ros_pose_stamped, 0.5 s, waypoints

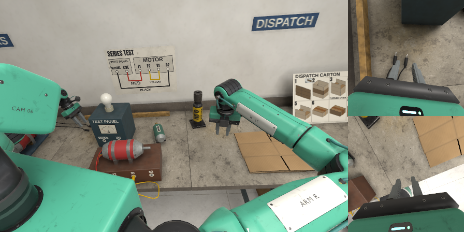R 595 -294 220, 17 1 -99, 3 -100 0, 28. L 690 556 64, 2 -41 -91, -100 -5 0, 34. Base. Camera -12 -292 720, 78 26 -57, 28 -96 -6
right_pose: {position: {x: 0.5952, y: -0.2944, z: 0.2201}, orientation: {x: -0.996, y: -0.013, z: -0.085, w: 0.002}}
right_gripper: {position: 0.0285}
left_pose: {position: {x: 0.6898, y: 0.5557, z: 0.0636}, orientation: {x: 0.708, y: -0.674, z: 0.150, w: 0.145}}
left_gripper: {position: 0.0338}
base: {forward: 0.0000, left: 0.0000, turn_left: 0.000}

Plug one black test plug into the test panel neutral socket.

right_pose: {position: {x: 0.5953, y: -0.2942, z: 0.2200}, orientation: {x: -0.996, y: -0.013, z: -0.085, w: 0.002}}
left_pose: {position: {x: 0.6883, y: 0.5473, z: 0.0137}, orientation: {x: 0.709, y: -0.675, z: 0.149, w: 0.144}}
base: {forward: 0.0000, left: 0.0001, turn_left: 0.000}
